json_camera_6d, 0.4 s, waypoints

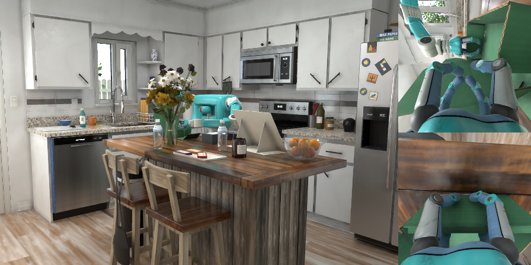R -291 -4 3149, -2 99 13, 100 3 -6, 29, tips 0 -21 123, 22 0 123, 0 21 123, -21 0 123. L -147 -69 2984, -65 2 76, 59 65 48, 23, tips 0 25 119, 11 0 113, 0 -11 113, -11 0 113. Base. Camera 1340, 0 -99 -12
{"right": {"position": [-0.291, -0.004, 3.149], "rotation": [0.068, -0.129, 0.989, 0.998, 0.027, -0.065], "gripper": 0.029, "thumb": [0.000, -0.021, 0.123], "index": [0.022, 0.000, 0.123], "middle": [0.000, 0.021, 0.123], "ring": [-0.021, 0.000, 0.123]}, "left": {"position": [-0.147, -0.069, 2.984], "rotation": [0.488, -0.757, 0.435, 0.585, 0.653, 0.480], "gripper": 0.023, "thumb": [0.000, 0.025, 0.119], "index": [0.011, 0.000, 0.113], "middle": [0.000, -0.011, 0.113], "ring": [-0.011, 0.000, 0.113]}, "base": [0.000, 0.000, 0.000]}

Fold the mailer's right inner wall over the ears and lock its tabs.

{"right": {"position": [-0.291, -0.004, 3.149], "rotation": [0.068, -0.128, 0.989, 0.997, 0.027, -0.065], "gripper": 0.029, "thumb": [0.000, -0.021, 0.123], "index": [0.021, 0.000, 0.122], "middle": [0.000, 0.021, 0.123], "ring": [-0.021, 0.000, 0.123]}, "left": {"position": [-0.147, -0.065, 2.984], "rotation": [0.488, -0.757, 0.434, 0.586, 0.653, 0.481], "gripper": 0.091, "thumb": [0.000, 0.052, 0.123], "index": [0.052, 0.000, 0.124], "middle": [0.000, -0.052, 0.123], "ring": [-0.056, 0.000, 0.122]}, "base": [0.000, 0.000, 0.000]}
